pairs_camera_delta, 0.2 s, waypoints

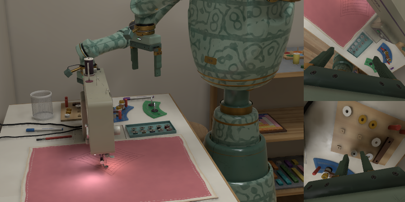R -243 3 1981, 2 94 34, -64 -24 73, 33. L -20 -107 1662, 2 94 33, -63 -24 74, 110. Base. Camera 696, -2 -94 -33

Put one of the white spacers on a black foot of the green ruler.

R: position x=+2 y=+20 z=+7 rotation rx=+0.2 ry=-0.5 rz=+0.2 | L: position x=+0 y=+0 z=+0 rotation rx=+0.0 ry=+0.0 rz=+0.2 | base forward=+0 left=+0 turn_left=+0.0
